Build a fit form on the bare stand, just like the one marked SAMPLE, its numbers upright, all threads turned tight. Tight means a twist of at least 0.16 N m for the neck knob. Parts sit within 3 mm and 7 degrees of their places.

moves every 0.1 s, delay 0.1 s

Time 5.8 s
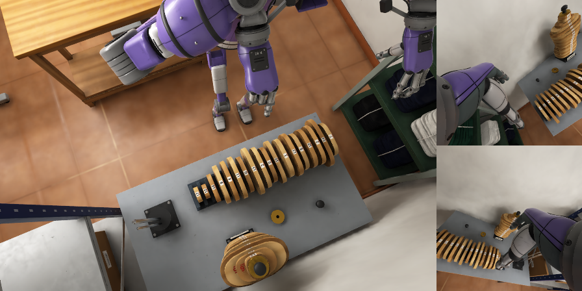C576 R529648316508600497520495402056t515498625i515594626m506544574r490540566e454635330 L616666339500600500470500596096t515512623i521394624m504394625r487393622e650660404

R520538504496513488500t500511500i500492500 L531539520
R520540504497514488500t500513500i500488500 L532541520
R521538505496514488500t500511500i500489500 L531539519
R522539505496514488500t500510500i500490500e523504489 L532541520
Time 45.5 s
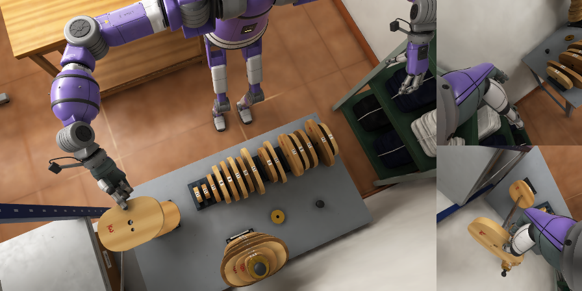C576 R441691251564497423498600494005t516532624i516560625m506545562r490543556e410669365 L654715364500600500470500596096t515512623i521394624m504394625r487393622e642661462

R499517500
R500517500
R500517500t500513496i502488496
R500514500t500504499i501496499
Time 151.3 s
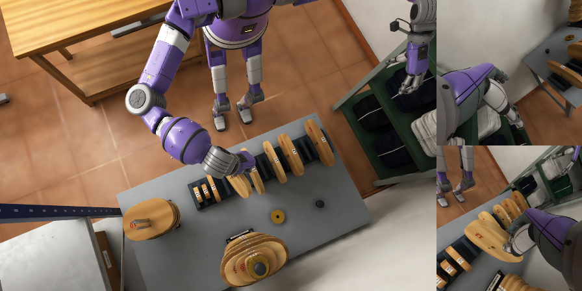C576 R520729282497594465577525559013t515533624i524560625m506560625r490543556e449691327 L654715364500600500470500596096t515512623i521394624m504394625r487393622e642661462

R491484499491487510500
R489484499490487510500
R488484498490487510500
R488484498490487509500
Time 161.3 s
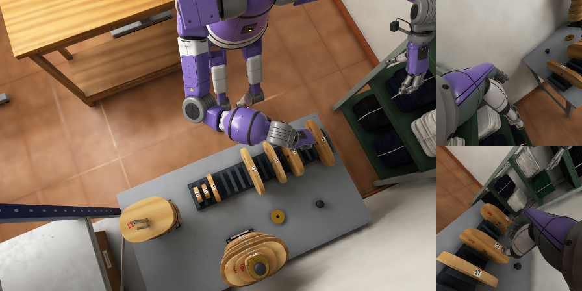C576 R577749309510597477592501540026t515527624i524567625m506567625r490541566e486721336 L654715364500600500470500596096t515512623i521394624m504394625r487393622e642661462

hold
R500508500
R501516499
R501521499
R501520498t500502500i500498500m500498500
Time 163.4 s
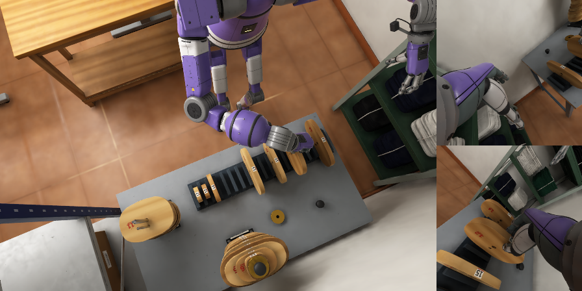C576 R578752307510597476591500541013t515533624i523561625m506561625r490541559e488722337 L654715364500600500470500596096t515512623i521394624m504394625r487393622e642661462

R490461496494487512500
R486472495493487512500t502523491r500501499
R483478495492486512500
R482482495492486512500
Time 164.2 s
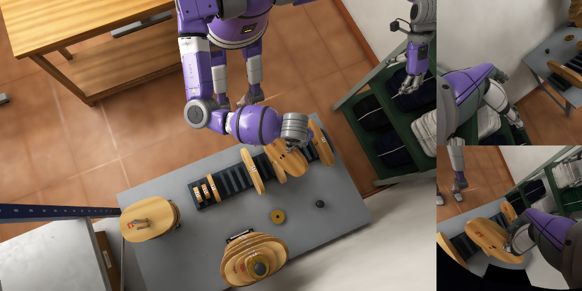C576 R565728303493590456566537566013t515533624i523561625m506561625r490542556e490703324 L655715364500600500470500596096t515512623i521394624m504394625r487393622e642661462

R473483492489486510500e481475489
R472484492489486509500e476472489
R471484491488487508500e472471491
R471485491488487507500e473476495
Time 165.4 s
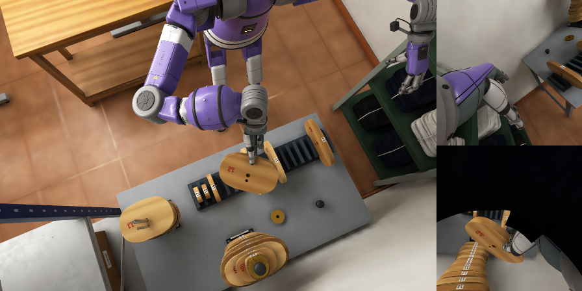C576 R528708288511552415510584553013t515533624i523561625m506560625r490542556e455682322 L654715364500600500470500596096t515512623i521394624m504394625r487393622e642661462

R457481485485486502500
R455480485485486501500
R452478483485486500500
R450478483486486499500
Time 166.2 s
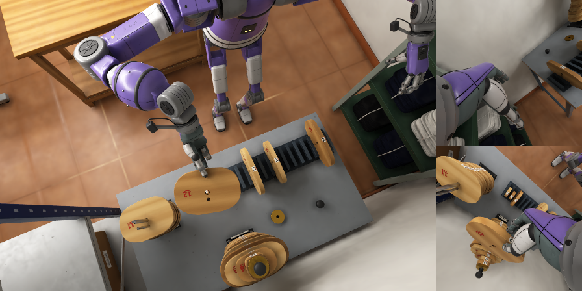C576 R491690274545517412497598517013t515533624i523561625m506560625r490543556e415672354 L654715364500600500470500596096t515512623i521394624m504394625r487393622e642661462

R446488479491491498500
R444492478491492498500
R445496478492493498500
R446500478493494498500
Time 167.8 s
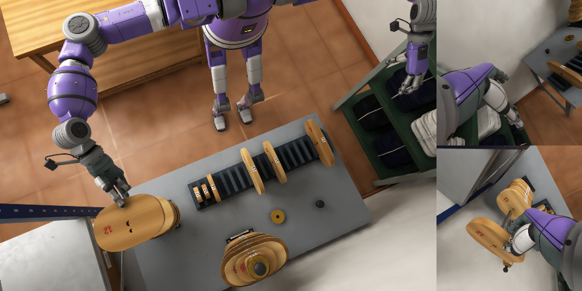C576 R440688253563495422502600495013t515533624i523561625m506560625r490543555e410668367 L654715364500600500470500596096t515512623i521394624m504394625r487393622e642661462

R499515501
R500517500499500500500
R500517500
R500516500
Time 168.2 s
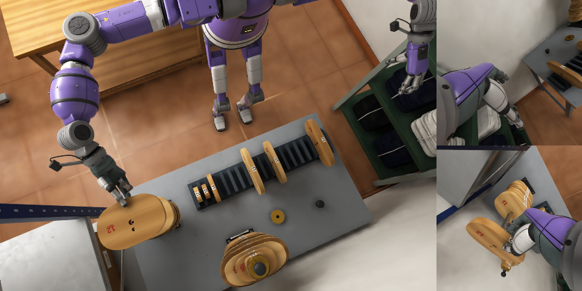C576 R440694253563495423501600494013t515533624i523561625m506560625r490543555e409668367 L654715364500600500470500596096t515512623i521394624m504394625r487393622e642661462

R500516500500500500500t500518493i499491497m500491496
R500515500t500506498i500497499m500497499
R500510500t500499500i500501500m500501500
R500505501t500499500i500502500
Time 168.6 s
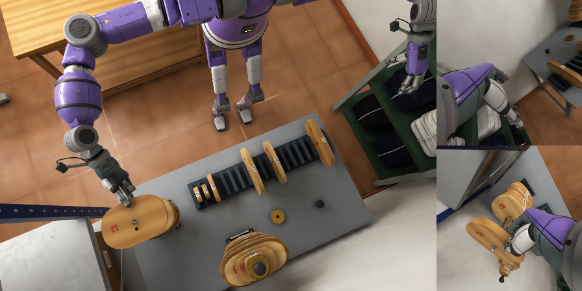C576 R440701253563495423501600494014t515532624i523561625m506560625r490543555e410669366 L654715364500600500470500596096t515512623i521394624m504394625r487393622e642661462

Rt500499500i500502500m500502500
Rt500498500i500502500m500502500
Rt500494500i500505500m500505500r500499502
Rt500491500i500510500m500510500r500499505
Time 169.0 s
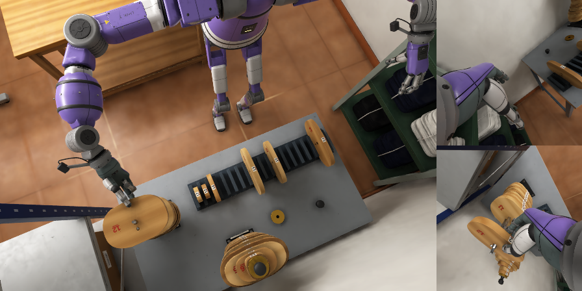C576 R439702253563495423501600494019t515531624i524565625m506564625r490543555e410669366 L654715364500600500470500596096t515512623i521394624m504394625r487393622e642661462

Ri500510500m500510500r500499505
R500507499i500508500m500508500r500499505
R500519499501500500500r500499505
R501530500503500500500m500500499r500499504
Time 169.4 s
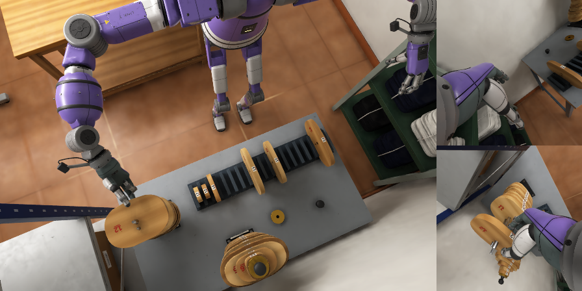C576 R439703253563495423501600494039t515522624i524576625m506575625r490542561e410669366 L654715364500600500470500596096t515512623i521394624m504394625r487393622e642661462

R501536500504500500500i500498500m500498500r500499503
R500533501504500501500i500496500m500497500
R499524501i500496500m500497500
R498515504i500496500m500496500
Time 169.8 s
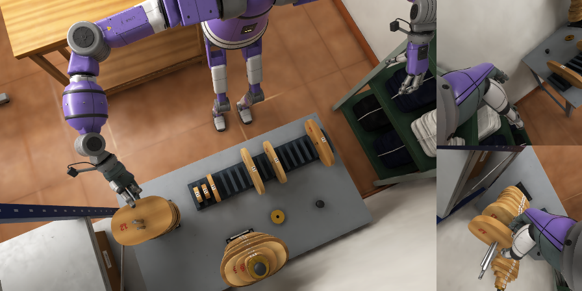C576 R440716253563499423500600499040t515521624i524576625m506576625r490541565e411672363 L654715364500600500470500596096t515512623i521394624m504394625r487393622e642661462

R497510507
R496509510501500500500
R495509511m500503500
R495508512m500505501
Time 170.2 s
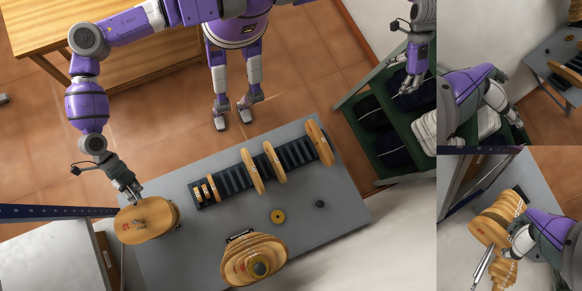C576 R439721255563500423500600500034t515521624i524572625m506568625r490540566e411672364 L655715364500600500470500596096t515512623i521394624m504394625r487393622e642661462

R496507512m500504500
R495502515501501500500m500501500
R495498520503502499500
R502499526507505497500t500505500m500495500e494485520
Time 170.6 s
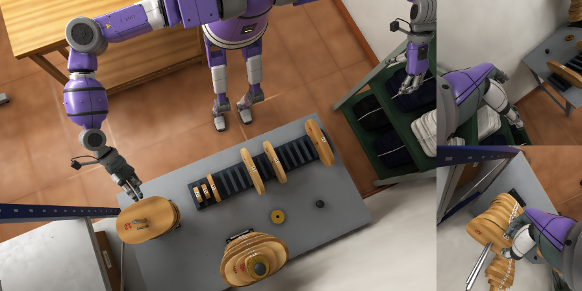C576 R437723260563500422500600500037t515522624i524573625m506574625r490540566e409670367 L654715364500600500470500596096t515512623i521394624m504394625r487393622e642661462

R515503527511508495500e495486520
R528507523514510494500m500495500e498486511
R534509517515511494500t500503500i500496500m500499500e501487500
R537512513516512494500t501511497i499492498m500495498r500500498e502492495
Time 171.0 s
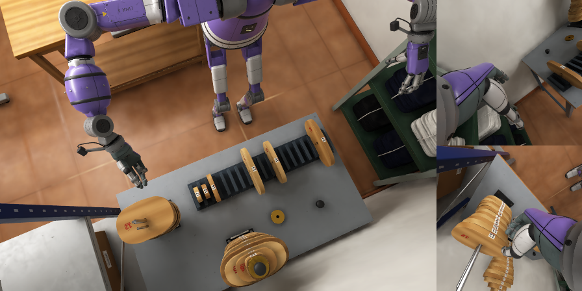C576 R441724271555508417507599514030t515526624i524572625m506569625r490540566e407663374 L654715364500600500470500596096t515512623i521394624m504394625r487393622e642661462

R537509510515512494500t500499500i500496500m500499500r500500501
R537509510516512493500t500506499i500498500m500496500r500500499
R535509510516512493500t499494501i501501501m500502501r500500501
R535508509516512494500t500496501
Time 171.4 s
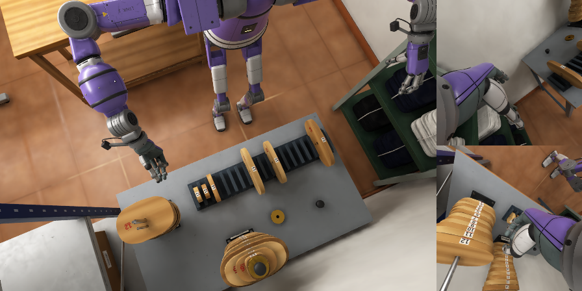C576 R456729276542523412519592533021t515530623i523567625m506566625r490540565e408662371 L654715364500600500470500596096t515512623i521394624m504394625r487393622e642661462

R535507508516512494500
R535507507516512494500
R535506507515512494500
R534505506515512494500
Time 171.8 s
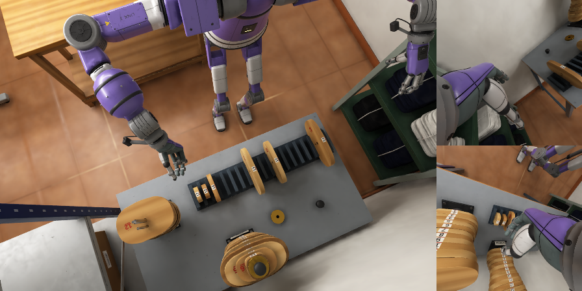C576 R470733280529540413533581549026t515527624i524567625m506568625r490540566e410669366 L654715364500600500470500596096t515512623i521394624m504394625r487393622e642661462

R535505506515512493500
R535505505516512493500
R536505505516512493500
R536504505516512494500
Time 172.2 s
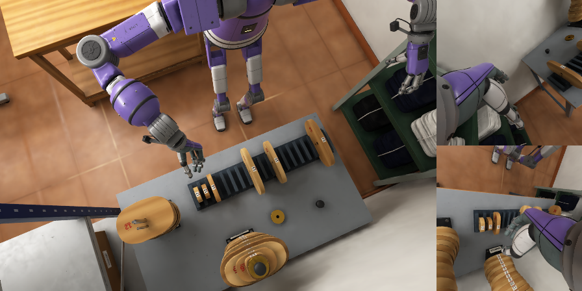C576 R483736283519556420548566558026t515526624i524567625m506568625r490540566e415682358 L654715364500600500470500596096t515512623i521394624m504394625r487393622e642661462

R535504505515512494500
R535504505515512494500
R536505505515512493500
R535505504515511494500e524516480
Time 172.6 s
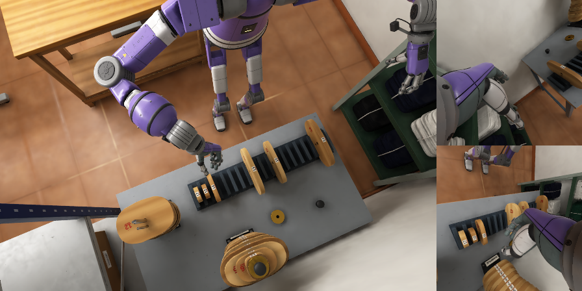C576 R498738285512572432563548561026t515526624i524567625m506568625r490540566e424693348 L654715364500600500470500596096t515512623i521394624m504394625r487393622e642661462

R536506504516511494500e525514480
R536505504515512494500
R537507505515512493500
R537507504515512493500
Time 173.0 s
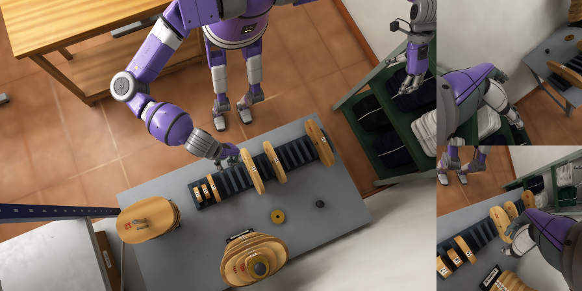C576 R512741288508585447576529558026t515526624i524567625m506568625r490540566e435700341 L654715364500600500470500596096t515512623i521394624m504394625r487393622e642661462

R537509504515511494500
R537510504515511494500
R538512504515511494500
R530514502511509495500
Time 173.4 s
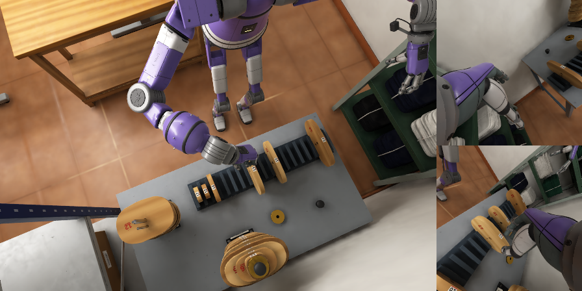C576 R528745291508594466587510548026t515526624i524567625m506568625r490540566e446706335 L654715364500600500470500596096t515512623i521394624m504394625r487393622e642661462

R519516500507506497500
R509513500503503498500
hold
hold
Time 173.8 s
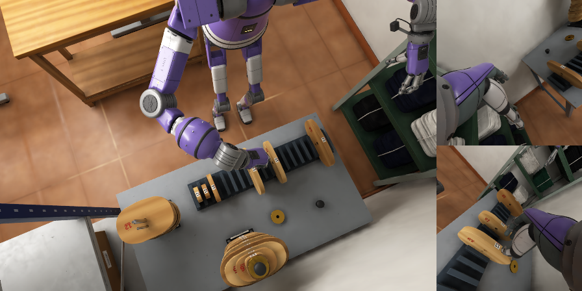C576 R537751292510597477591500540026t515526624i524567625m506568625r490540566e454710334 L654715364500600500470500596096t515512623i521394624m504394625r487393622e642661462

hold
R500502500
R500509500
R500516499
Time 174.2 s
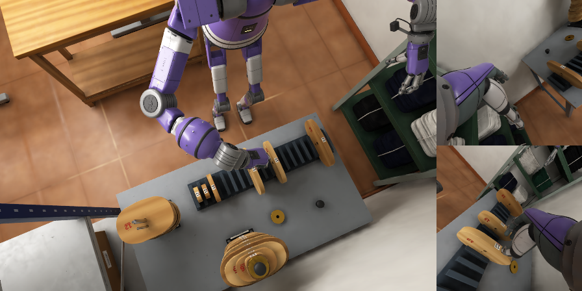C576 R537751292511597476591500540026t515526624i524567625m506568625r490540566e454711335 L654715364500600500470500596096t515512623i521394624m504394625r487393622e642661462

R501520498
R501519498t500503500i500497500m500497500
R501520497t500505500i500495500m500495500
R501519497t500505500i500495500
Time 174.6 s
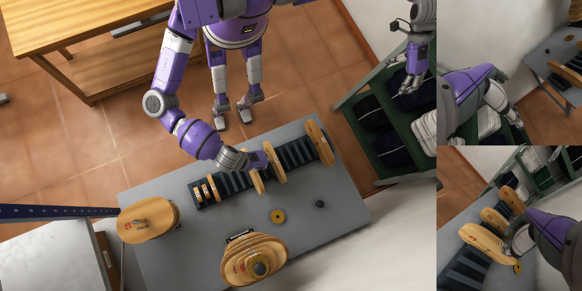C576 R538758291511597476591500540025t515527624i524567625m506567625r490540566e455713336 L654715364500600500470500596096t515512623i521394624m504394625r487393622e642661462

R501517498t500504500i500495500m500495500
R501514498t500502500i500495500m500495500
R501510498t500499500i499499500m500495500
R500508499t500506498i499497499m500498499
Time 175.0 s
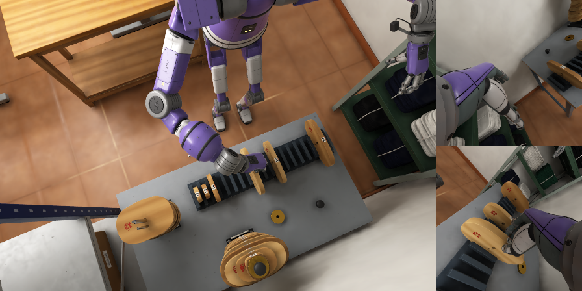C576 R538765290511597476591500541016t515531625i524561626m506561626r490540566e457716337 L654715364500600500470500596096t515512623i521394624m504394625r487393622e642661462

Rt501517495i498494498m500495497r500500498
R500502500t503526491i498489496m499491495r500500497
Rt503526490i498488496m499490495
R500499500i498487495m499489495r500500497
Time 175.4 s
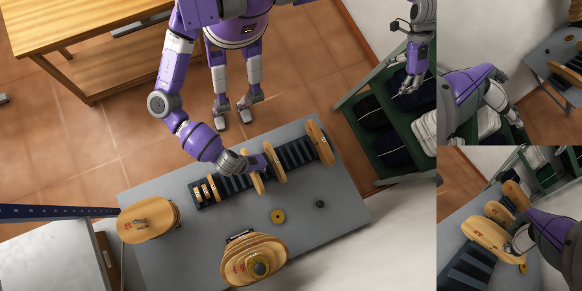C576 R538767290511597476591500540013t515532624i523560625m506560625r490540564e457716337 L654715364500600500470500596096t515512623i521394624m504394625r487393622e642661462

R500492500r500500497
R500480500
R501462499r500501497
R500451500500499501500
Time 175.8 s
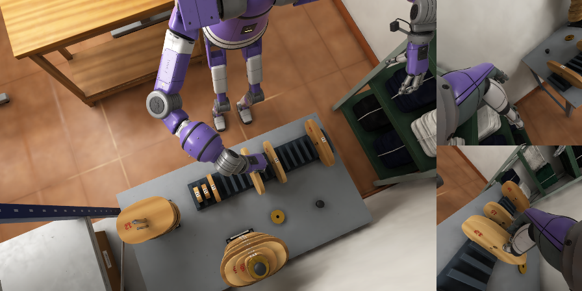C576 R538764290511597476591500541013t515533624i523560625m506560625r490540560e457715336 L654715364500600500470500596096t515512623i521394624m504394625r487393622e642661462

R499452500498495505500
R498458499496491509500r500501498
R496468499494488512500
R494475498493486512500
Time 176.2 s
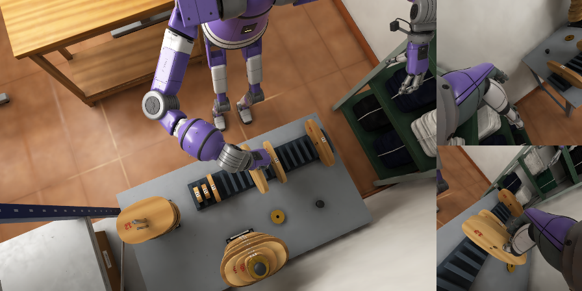C576 R537745290506596474588507546013t515533624i523560625m506560625r490542558e457707331 L654715364500600500470500596096t515512623i521394624m504394625r487393622e642661462

R492480498492485512500r500501499
R491483498492486512500
R489482497491486512500
R487481496491486511500
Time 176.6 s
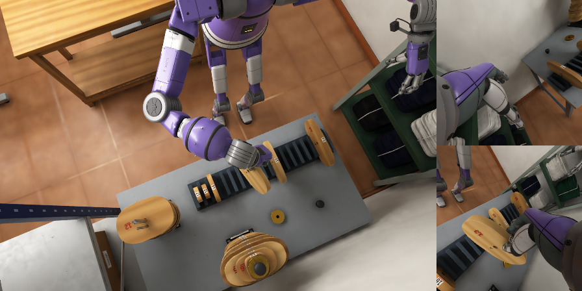C576 R534737288496593463575527561013t515533624i523560625m506560625r490543556e460700326 L654715364500600500470500596096t515512623i521394624m504394625r487393622e642661462

R485481496490487510500
R484482497490487510500
R484482496489486509500
R483482496489486509500
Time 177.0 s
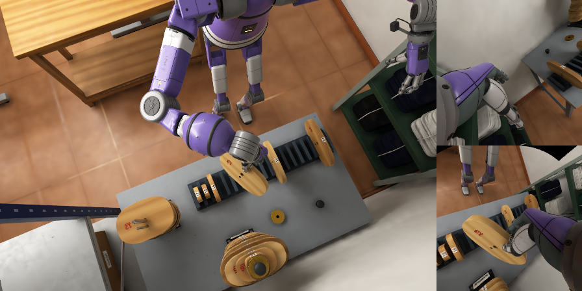C576 R528729286492585449556547568013t515533624i523560625m506560625r490543556e459694324 L654715364500600500470500596096t515512623i521394624m504394625r487393622e642661462

R482482495488486508500
R481482495487486508500
R480483495487486507500
R479483495487487506500
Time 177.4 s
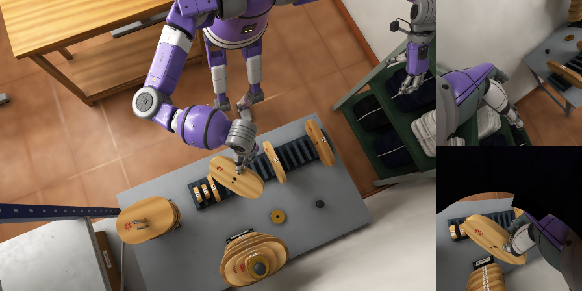C576 R522722284494576435538562569013t515533624i523561625m506560625r490543556e454689324 L654715364500600500470500596096t515512623i521394624m504394625r487393622e642661462

R478483494487487506500
R477482494486486505500
R475481493486486504500
R474481493486486504500t502524491
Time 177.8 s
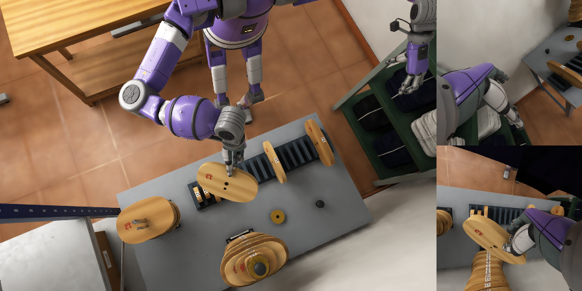C576 R512713280504560420517578560013t515533624i523561625m506560625r490543556e445685328 L654715364500600500470500596096t515512623i521394624m504394625r487393622e642661462

R474481492486487503500
R473480492486486502500
R470478491485486501500
R469477490485486501500
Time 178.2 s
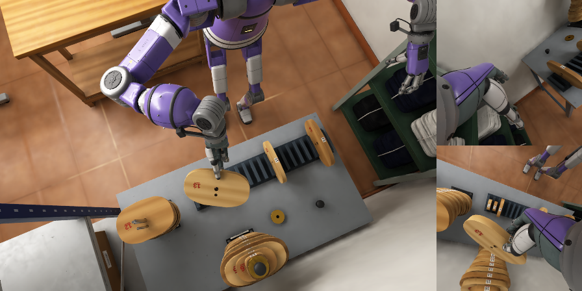C576 R502705276519543412504589545013t515533624i523560625m506560625r490543556e432681336 L655715364500600500470500596096t515512623i521394624m504394625r487393622e642661462

R466476489485486500500
R464475487485486499500
R460476486486486498500
R455477484486486498500
